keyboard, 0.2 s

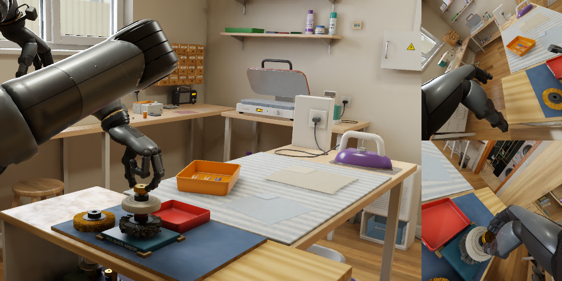R -140 306 1022, 0 100 -1, 93 -1 -37, 29, tips 17 22 123, 25 68 124, 6 68 124, -13 40 65. L -419 98 1145, 0 100 0, -30 0 -95, 96, tips 17 13 122, 29 -106 123, 6 -107 125, -18 -107 121. Camera 1291, 1 19 98, 100 -4 0

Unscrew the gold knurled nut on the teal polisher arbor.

R> a1 f1 q23 j1 x16 thumb 0 3 -1 index 0 -2 0 middle 0 -2 -1 ring 0 0 -1
